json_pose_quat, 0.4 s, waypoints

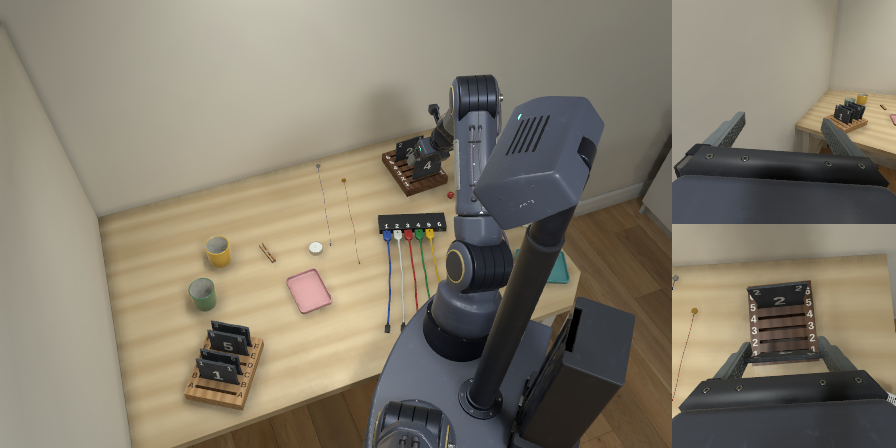R 320 -672 109, 35 -32 -88, -67 -74 0, 94. L 211 501 280, 98 -19 -7, -20 -97 -16, 110. Base. Camera 4 587 1320, 28 -58 -76, -91 -42 -1
{"right": {"position": [0.320, -0.672, 0.109], "rotation": [0.088, 0.906, -0.347, 0.227], "gripper": 0.094}, "left": {"position": [0.211, 0.501, 0.280], "rotation": [0.013, 0.720, -0.128, 0.682], "gripper": 0.110}, "base": [0.000, 0.000, 0.000]}

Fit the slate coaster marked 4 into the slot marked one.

{"right": {"position": [0.322, -0.670, 0.109], "rotation": [0.088, 0.906, -0.345, 0.228], "gripper": 0.079}, "left": {"position": [0.211, 0.502, 0.280]}, "base": [0.000, 0.000, 0.001]}
